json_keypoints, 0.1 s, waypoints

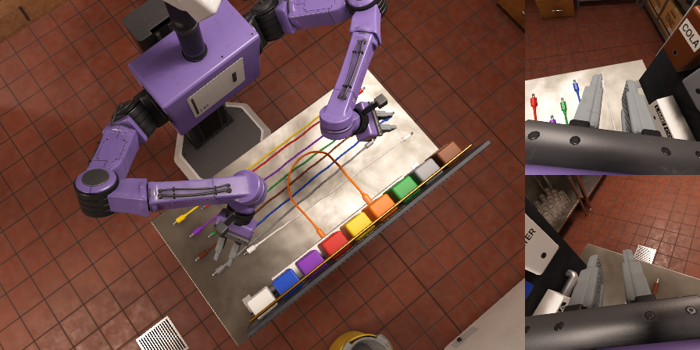R 521 -285 299, 38 -72 -58, -89 -46 0, 26. L 528 289 301, 36 73 -57, 90 -45 0, 26. Base. Camera 595 -212 1345, -16 13 -98, 64 77 -1
{"right": {"points": [476.1, -198.7, 368.5, 542.0, -274.6, 299.0, 500.8, -296.0, 298.7]}, "left": {"points": [484.5, 201.2, 369.3, 549.1, 279.0, 300.6, 507.5, 299.6, 300.6]}, "base": [0.0, 0.0, 0.000]}

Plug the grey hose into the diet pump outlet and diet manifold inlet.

{"right": {"points": [496.5, -224.8, 297.3, 540.1, -316.1, 228.8, 494.8, -326.0, 228.9]}, "left": {"points": [505.0, 207.5, 289.3, 549.7, 298.2, 220.6, 504.5, 308.6, 220.6]}, "base": [-0.8, 0.0, 0.001]}
